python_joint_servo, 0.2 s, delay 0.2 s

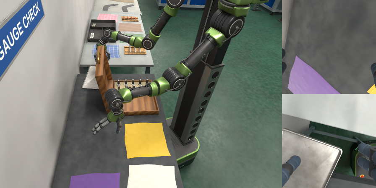R joints 46 17 77 29 -67 131, 493 -572 79, -1 1 -100, -100 2 1, 88, tips 0 -53 145, 12 52 147, -12 52 146. L joints 0 37 56 0 -104 0, 727 220 135, 48 0 -88, -88 0 -48, 126, tips 0 75 145, 12 -74 147, -12 -74 147. Torso joints 781. Base. Camera 919 875 1015, -38 -65 -66, -89 45 7
right.servo_j([0.799, 0.297, 1.352, 0.509, -1.175, 2.285])
right.gripper.move(0.088)
right.move_thumb(0.000, -0.053, 0.145)
right.move_index(0.012, 0.052, 0.147)
right.move_middle(-0.012, 0.052, 0.146)
left.servo_j([0.000, 0.644, 0.979, 0.000, -1.821, 0.000])
left.gripper.move(0.126)
left.move_thumb(0.000, 0.075, 0.145)
left.move_index(0.012, -0.074, 0.147)
left.move_middle(-0.012, -0.074, 0.147)
torso.move(0.781)
base.move(0.000, 0.000, 0.000)

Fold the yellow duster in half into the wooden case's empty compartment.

right.servo_j([0.802, 0.438, 1.076, 0.453, -0.966, 2.387])
left.servo_j([0.000, 0.643, 0.982, 0.000, -1.822, 0.000])
